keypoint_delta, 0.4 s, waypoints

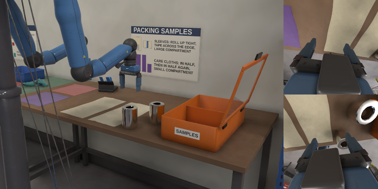R -60 376 1491, 0 100 0, 83 0 -55, 94. L -365 377 1758, 0 100 0, 83 0 -55, 94. Base. Camera 560, 0 27 96, 100 0 0

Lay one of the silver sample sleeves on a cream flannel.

R502501497500499500500500500 L502499497500501500500500500 B499499500
